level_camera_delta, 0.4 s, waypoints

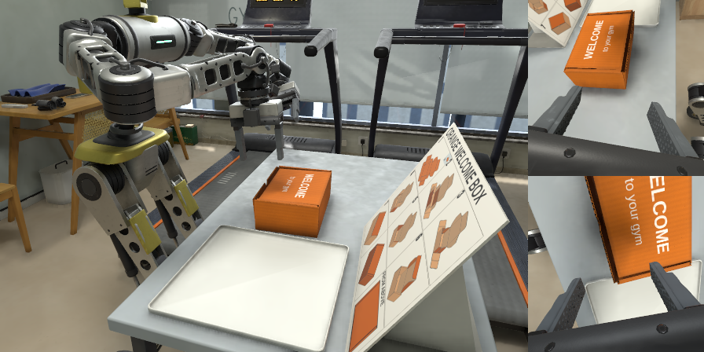R -8 292 853, 11 99 -3, 96 -11 -27, 79. L 51 284 1131, 1 60 -80, -90 35 25, 80. Base. Camera 1219, 0 38 93, 100 1 0

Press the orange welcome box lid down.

R446458446501499500531 L498496504500500501530 B499500500
